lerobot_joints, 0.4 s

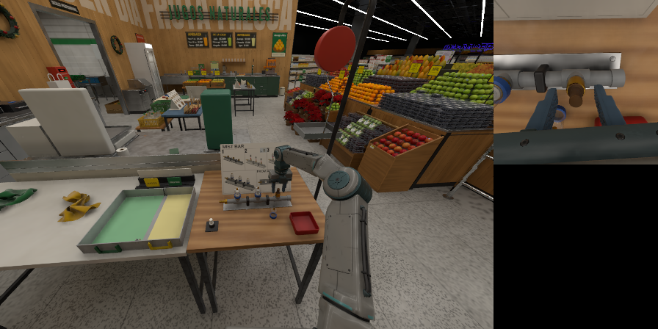R joints 25 58 53 67 -44 75 -166, 700 0 97, -1 0 -100, 18 -98 0, 46. Torso joints 478. Camera 13 152 691, 85 2 -53, 3 -100 0
{"j1.pos": 25.2, "j2.pos": 58.5, "j3.pos": 52.7, "j4.pos": 66.6, "j5.pos": -44.4, "j6.pos": 74.9, "j7.pos": -166.2, "grip.pos": 41, "t1.pos": 478.0}

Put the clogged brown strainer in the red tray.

{"j1.pos": 25.3, "j2.pos": 58.4, "j3.pos": 52.7, "j4.pos": 66.7, "j5.pos": -44.4, "j6.pos": 75.0, "j7.pos": -166.2, "grip.pos": 31, "t1.pos": 478.0}
